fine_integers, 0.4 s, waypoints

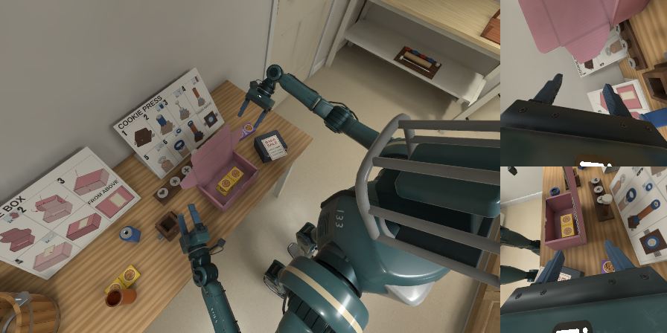R 600 -159 198, -4 74 -67, 100 6 0, 76. L 477 277 189, 92 -39 -2, 22 56 -80, 76. Base. Camera 191 314 1002, 28 -35 -89, -72 -69 5
59968,-15937,19798,-16591,-17720,-7464,7619,47705,27726,18948,-4348,16351,-10184,7620,0,0,0

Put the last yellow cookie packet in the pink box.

59990,-15931,19787,-16595,-17719,-7460,7619,48012,32575,18670,2419,17428,-6601,7620,0,3,1
